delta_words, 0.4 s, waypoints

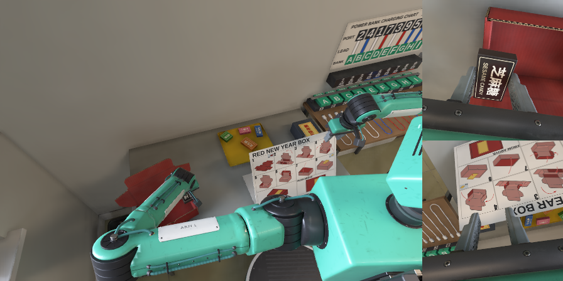R 440 726 575, -3 98 22, -98 0 -17, 37. L -164 948 459, -10 98 20, -89 0 -46, 47. Base. Camera 1872, -4 78 62, 100 5 0

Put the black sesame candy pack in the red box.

R right 0 L left 110 down 4 near 53 ccw 2 close 10 B500500500
